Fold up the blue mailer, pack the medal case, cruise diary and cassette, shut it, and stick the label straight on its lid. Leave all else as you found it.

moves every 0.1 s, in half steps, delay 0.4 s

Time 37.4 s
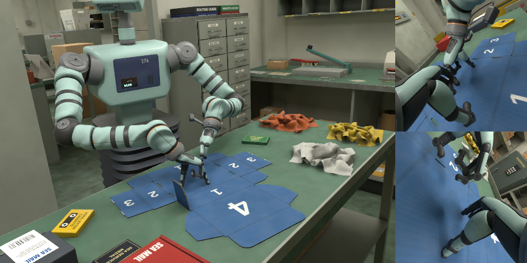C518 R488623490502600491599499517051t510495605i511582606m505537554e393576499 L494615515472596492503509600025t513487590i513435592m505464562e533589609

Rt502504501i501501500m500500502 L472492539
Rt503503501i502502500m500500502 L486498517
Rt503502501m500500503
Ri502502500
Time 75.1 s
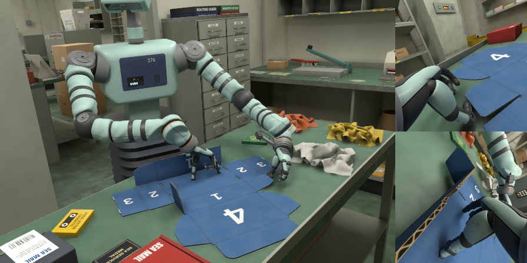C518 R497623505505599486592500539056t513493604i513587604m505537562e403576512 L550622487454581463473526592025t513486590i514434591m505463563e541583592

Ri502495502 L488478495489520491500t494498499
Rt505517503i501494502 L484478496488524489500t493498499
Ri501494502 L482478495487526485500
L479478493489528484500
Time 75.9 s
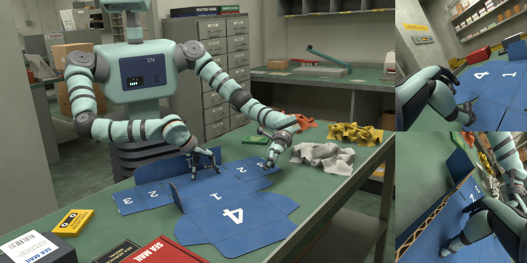C518 R497623506505599486592500539055t513494605i513587605m505537562e404575512 L542612485452580464509545589026t514487590i514434591m505463563e539582586

Rt505515502 L483492492489506468500
Ri502492502 L483492492489508468500
Rt504515502 L479492493491508467500
Rt504516503 L468496489497512468500
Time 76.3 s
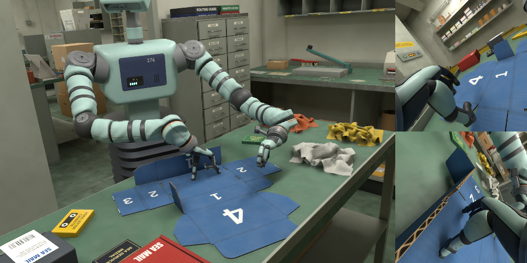C518 R497623506506599487592500539055t513493604i513586605m505537562e403576513 L538609483463585463530548582025t513487590i514434591m505463563e538581584

L458502483502518472500
L460506485506520477500
Ri502492503 L467510487508518483500
L469512488506516486500
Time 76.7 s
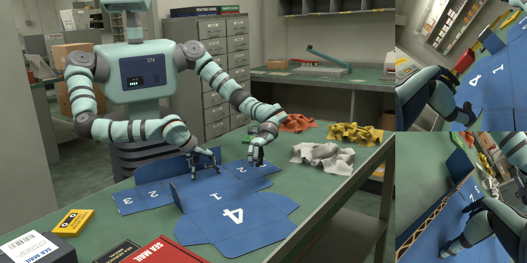C518 R497623506506599487592500539056t513492604i513586605m505537562e403576513 L534608481484589458547544576025t513487590i514434591m505463563e539582587

L472512489506516486500
Ri502492502 L474514491507518488500
Rt504517503 L475518493505518490500
L475520493505518490500
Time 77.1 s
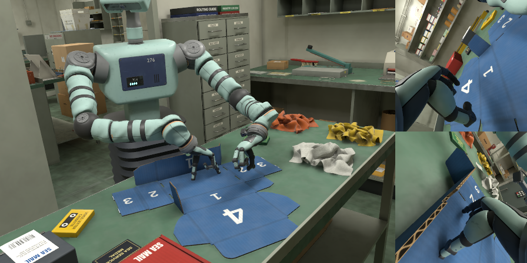C518 R497623506506599487592500539056t513493604i513586605m505537562e403576513 L525610478493593464564532570025t513487590i514434591m505463563e537579581

L477520492507518490500
Rt503517503 L475528493506522492500
L475534493505524494500
Rt503518503 L480530495501516498500
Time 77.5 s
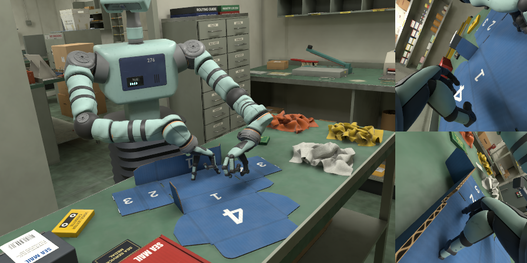C518 R498623506506599487592500539056t513492604i513584605m505537562e404576513 L519614477497595468575523562025t513487590i514434591m505463563e533577575

L491520498500508500500
L512488507503506495500
L534458515507508488500
Ri502494502 L553458526508506483500
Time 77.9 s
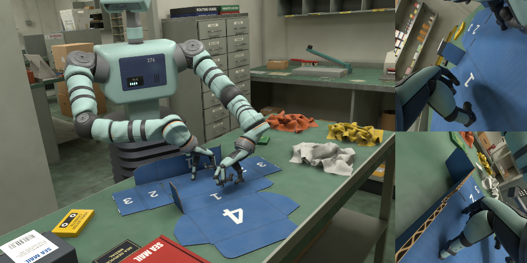C518 R498623506506599487592500539056t513492604i513584605m505537562e404576513 L514620475498596472586516549025t513487590i514434591m505463563e527573568

Rt503518503 L567472530506504484500
L573482522502504487500
Rt503518503 L569488509501504489500
L542494502
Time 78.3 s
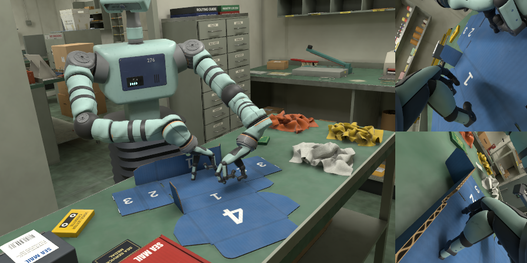C518 R498623506506599487592500539056t513492604i513584605m505537562e404576513 L518616478502597475589509545025t513487590i514434591m505463563e528571567

L515498500
hold
Ri503493501
Rt503519503 L502500501500498500500
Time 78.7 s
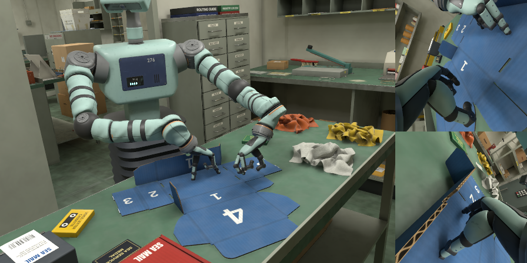C518 R497623506506599487592500539056t513492604i513585605m505537562e403576513 L533613482511597476591500542025t513487590i514434591m505463563e535568570

L512498507499488504500
L525498514496474507500
L532500516496468509500e531518543
Rt503518503i502491503 L532500516496468509500
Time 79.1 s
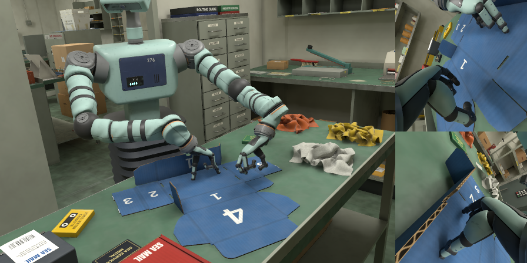C518 R497623506506599487592500539056t513493604i513586605m505537562e403576513 L534613482511597477591500542025t513487590i514434591m505463563e535567569

L531502512495468506500
L532508509495466504500
L531514508494466502500
L529520506493468498500
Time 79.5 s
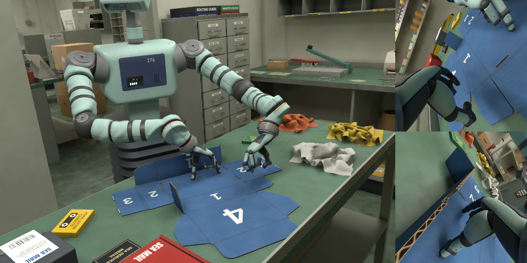C518 R497623506506599487592500539056t513493604i513586604m505537562e403576513 L539613485511597477580505559025t513487590i514434591m505463563e540570576

L524540503494474500500
Ri502491503 L517558501496480501500
L506548500498488501500
L497528497
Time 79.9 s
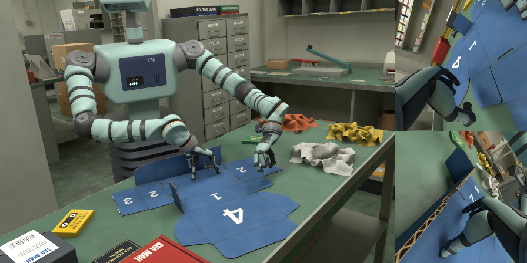C518 R497623506506599487592500539055t513493604i513586605m505537562e403576513 L546615487515596476563510577025t513487590i514434591m505463563e544574584

L492512494
Rt502518503 L486502494
L485502492t502500500
L487502491499500502500
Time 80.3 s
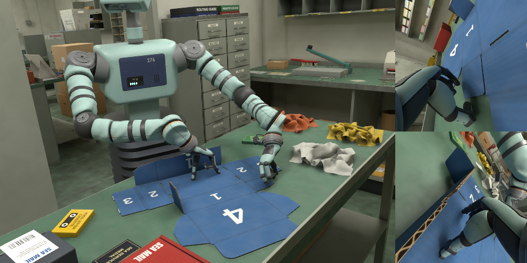C518 R498623506505599487592500539055t513493604i513585605m505537562e404576513 L548625488518595475552512584025t513487590i514434591m505463563e542579587

L490500495494500514500
L495500497487500527500t503498500
L497498497485500534500
Rt503519503 L499498496485500534500
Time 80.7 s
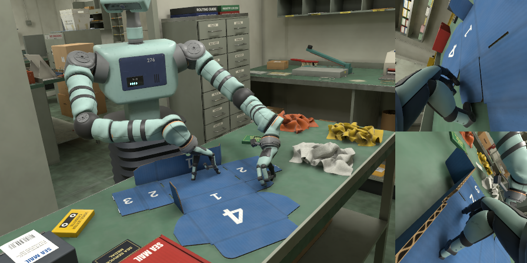C518 R498623506506599487592500539055t513492604i512584605m505537562e404576513 L546626486518595475552512584026t513488590i514434591m505463563e541580586

L499498496485498534500t505497499
Ri503494501 L497496497485498534500t505496499
L496494495486500529500
Ri503494501 L494490495488500524500t506496499
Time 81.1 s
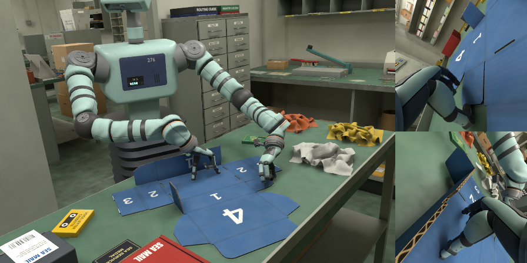C518 R498623506506599487592500539055t512492604i512584605m505537562e403576513 L546624486499594467548529582027t511489591i514434591m505463563e540581587

Ri503495501 L492486494491500519500t506496499
Ri503495501 L492484494492500515500
Rt503520503i503497500 L490480495495500510500t506497499
Ri503498500 L488480493
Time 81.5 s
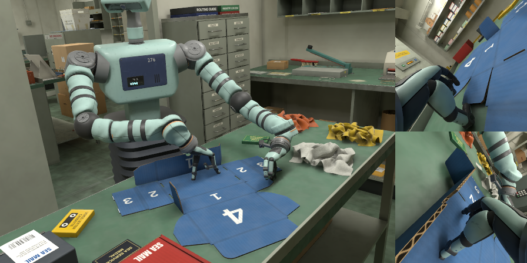C518 R498623506506599487592500539055t512492604i512583605m505537562e403576513 L546622486479588458540547579026t512487590i514434591m505463563e538583587

Ri503499500 L485478490501500498500
Ri504500500 L480476489503500495500t505498500
Rt503520503i504500499 L483486490
Ri504501499
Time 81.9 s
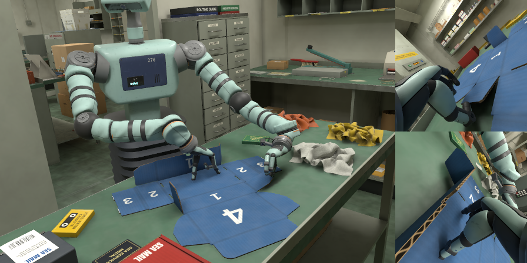C518 R498623506506599487592500539055t513492604i513583606m505537562e403576513 L545619486472584454535554577024t513486590i514434591m505463563e537584587

Ri503502499 L497498497500498500500t502500501
Ri503502499 Lt500500501
Ri502502498 Lt499501501
Ri502503498 L498498499499500498500t498501500
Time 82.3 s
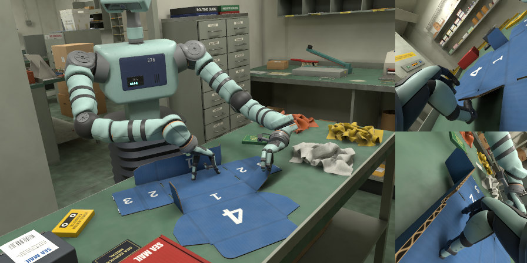C518 R498623506505599487592500538055t513493604i513584605m505537562e403576513 L543615485474585455537552577023t517485590i514434591m505463563e538583588

L485490492502502493500t497501500
L470480484506502486500
Rt502517502i502500501 L461474482506504484500t498500500
L457474481503508482500
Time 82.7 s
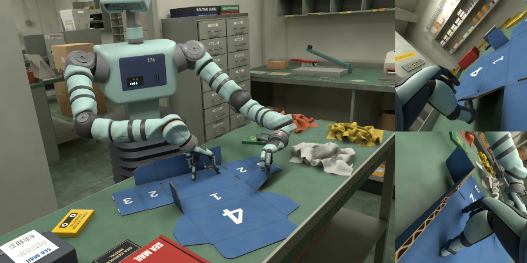C518 R497623505505599486592501538054t513495605i513587604m505537562e403575512 L543615485474585455536552578024t517486591i514434591m505463563e538583588

Ri502499502 L453480480502516479500t499500499
Rt502516502 L453490482502522477500
Ri502498501 L460498485503522480500
Rt503515502i502498501 L468506489506518484500t501500500
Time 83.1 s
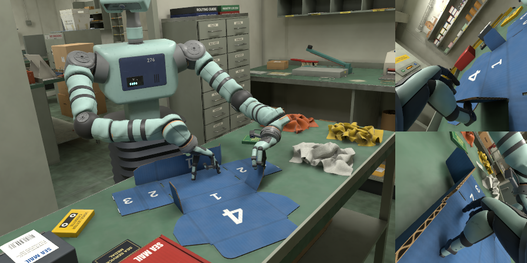C518 R497623505505599486592501538055t513495605i513588603m505537562e404575512 L536611482482589458544545578025t514487591i514434591m505463563e539582587

Ri502497501 L470510490506516486500t502500500
L472510489506518486500
Ri502497501 L474514491507518488500t503500500
Ri501496501 L475518493507518490500
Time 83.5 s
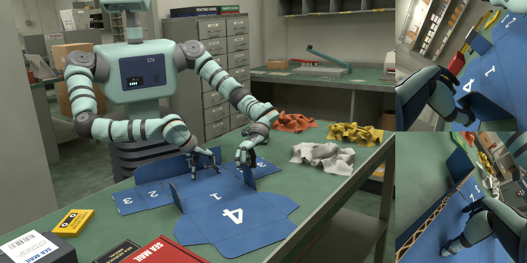C518 R497623506505599486592501538055t513495605i513587604m505537562e404575512 L526609479491592462561535571025t513487590i514434591m505463563e538579582

L477518494505518490500
L477522492505518490500
Rt502515503i501495502 L477530492506520492500
Rt503515502 L475534493505522494500
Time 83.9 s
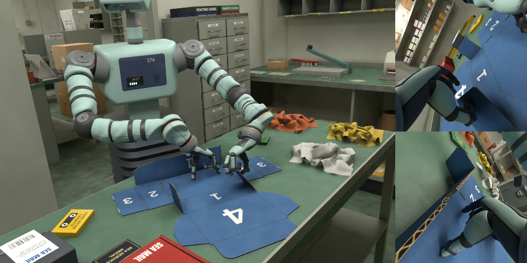C518 R497623506505599486592501538055t513494604i513587604m505537562e404575513 L520612477496595468574525563025t515487590i514434591m505463563e535576576

Ri502494502 L482532495501516498500
L493520498500508500500
L512488507503506495500
L534458515507508488500t499500500
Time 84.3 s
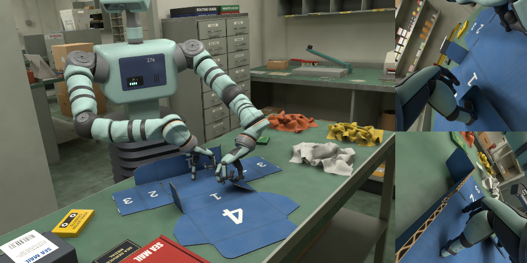C518 R497623506505599486592501539055t512494605i513587605m505537562e404575513 L515618475498596472584517552025t516487590i514434591m505463563e529573569

Rt503515502i502494502 L553458524508508483500
Rt503514502i502493502 L569472528506506484500t498500500
Rt503513502 L575484522502504487500t498500500
Rt503512502 L570488511501504489500
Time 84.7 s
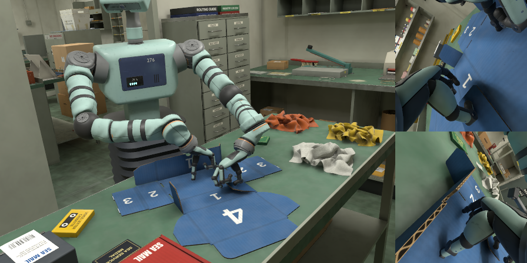C518 R497623506505599486592501539055t513494604i513587605m505537562e404575513 L515619476499596474588513545025t516487590i514434591m505463563e526572566

L542494502
hold
Ri502493502
hold
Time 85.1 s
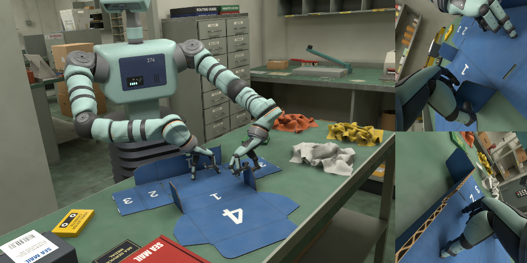C518 R497623506505599487592500539055t512493604i513586605m505537562e404575513 L530613481509597476591501542025t514487590i514434591m505463563e534568569

Lt500498500i500503500
Rt503512502i501492502 Lt500496500i500505500
hold
Li500505500
Li500505500
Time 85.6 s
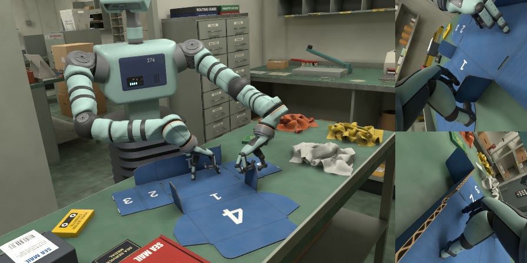C518 R497623506506599487592500539056t512493604i513586605m505537562e404576513 L533613482511597477591500541025t514487590i514434591m505463563e535566569

Ri502492502 Lt500498500
Rt503512502 Lt500498500i500505500
Lt501496500i501505500
Lt501496500
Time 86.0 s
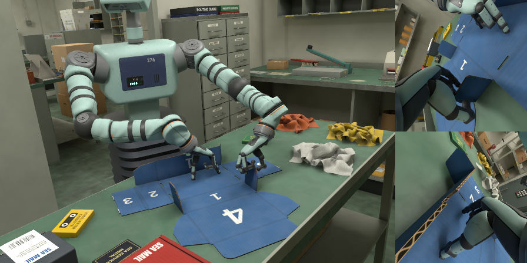C518 R498623506506599487592500539056t512492604i512585605m505537562e403576513 L533613482511597477591500541018t514483590i514440591m505463563e535566569

Lt501496500i501505500
Rt503511502 Lt500496500i500505500
hold
Lt500497500i500505500
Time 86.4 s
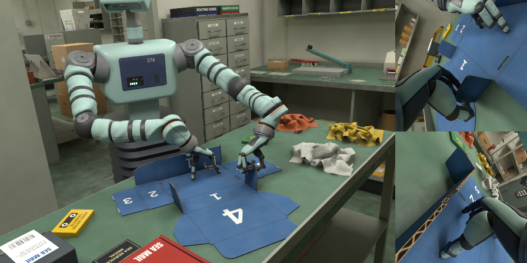C518 R498623506506599487592500539056t512492604i513585605m505537562e403576513 L533613482511597477591500541013t514480590i515446591m505463563e535566569

Ri502492502 Lt500497500i500505500
Lt500497500
Lt500496500i500505500
Rt503510502 Lt500496500
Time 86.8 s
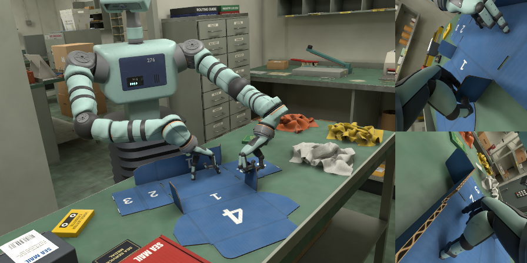C518 R498623506506599487592500539056t512492604i513585605m505537562e403576513 L533613482511597477591500541006t514476590i515451591m505463563e535566569

Lt500496500i500503500
L501498502t500496500
L494490516t501494497i501506496m500500499
L487482533t502488492i503512490m500500497e536518546
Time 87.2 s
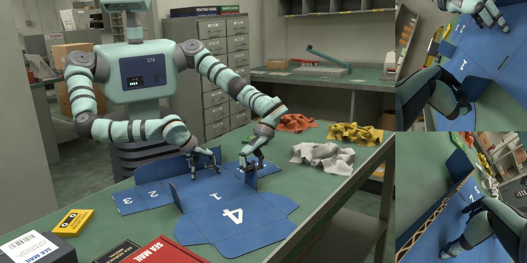C518 R498623506506599487592500539056t512492604i513585605m505537562e403576513 L533613482511597477591500541000t514472590i516456592m505464563e535566569

L483484542t503483488i504517486
Rt503509502 L482492545m500500497
Ri502491502 L480500545t503482488i504517487m500500497
L480508547
